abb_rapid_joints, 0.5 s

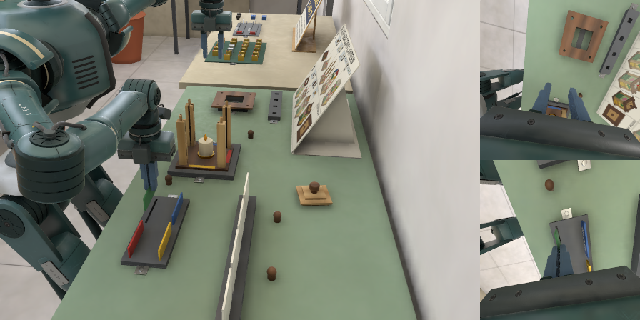R joints 85 53 -94 140 -98 87 -3, 284 -164 76, 0 1 -100, 100 0 0, 3. L joints 116 79 -97 123 -76 103 -44, 342 336 215, 0 0 -100, 100 1 0, 34. Torso joints 405. Base. Camera 564 -963 621, -9 86 -51, 99 11 1
T_ROB_R: MoveAbsJ [84.8,53.0,-93.6,140.3,-97.9,86.7,-2.5], vmax, fine, tool0;
T_ROB_R: g_MoveTo 2.9;
T_ROB_L: MoveAbsJ [116.1,78.7,-97.3,122.7,-75.7,102.7,-44.4], vmax, fine, tool0;
T_ROB_L: g_MoveTo 33.7;
Set_torso [404.6];
Set_base [0.0,0.0,0.0];

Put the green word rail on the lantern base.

T_ROB_R: MoveAbsJ [99.0,40.2,-83.2,133.8,-76.0,93.6,4.4], vmax, fine, tool0;
T_ROB_R: g_MoveTo 0.0;
T_ROB_L: MoveAbsJ [120.2,78.5,-101.6,122.6,-75.2,102.0,-44.6], vmax, fine, tool0;
